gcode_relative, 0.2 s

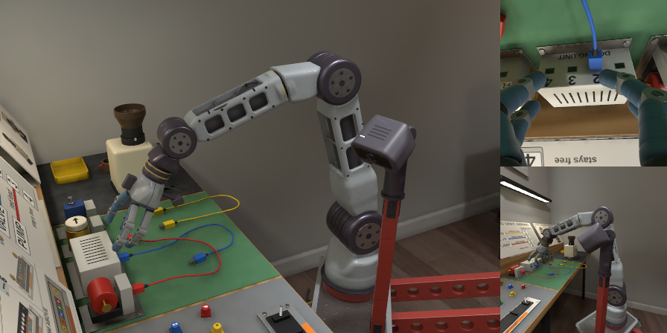R 817 333 90, 47 32 -82, -56 83 0, 55, tips 18 -47 147, 18 24 147, -18 61 147, -18 -61 147. Base. Camera 317 1211 698, 20 -88 -42, -98 -22 -1

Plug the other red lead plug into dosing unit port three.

G91 G1 X2.8 Y-15.6 Z-0.7 A0.0 B0.2 C-5.7 S52.4
M100 (thumb) 0.0 3.6 -0.1
M100 (middle) 0.0 -7.4 -0.5
M100 (ring) 0.0 7.5 -0.1
